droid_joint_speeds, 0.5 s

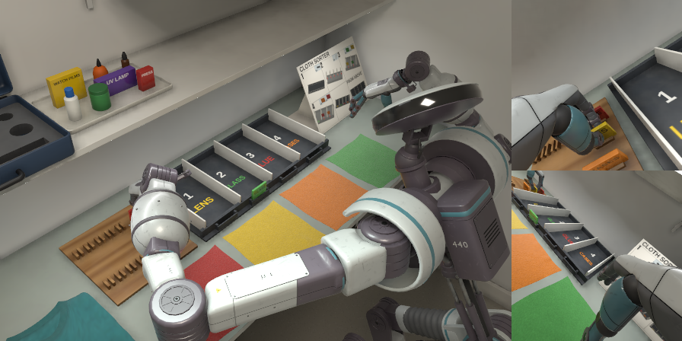R joints 31 63 35 130 82 -93 5, 522 -446 175, 0 -1 -100, 92 39 0, 119, tips 21 -14 152, 30 130 154, 6 130 155. L joints 115 69 -82 105 61 -62 45, 792 395 62, 1 0 -100, -100 -4 -1, 2, tips 21 -46 153, 30 -69 154, 6 -69 154. Torso joints 310. Base. Camera -192 963 1131, 53 -57 -63, -72 -69 2

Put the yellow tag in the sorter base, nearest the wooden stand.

[0.00, 0.00, 0.00, 0.00, 0.00, 0.00, 0.00, 0.00, 0.000, 0.000, 0.000, 0.000, 0.000, 0.000, 0.000, 0.000, 0.000, 0.09, 0.00, 0.09, 0.03, 0.10, -0.16, -0.05, 1.00, 0.000, 0.000, 0.000, 0.000, 0.000, 0.000, 0.000, 0.000, 0.000, 0.000, 0.000, 0.000, 0.000]
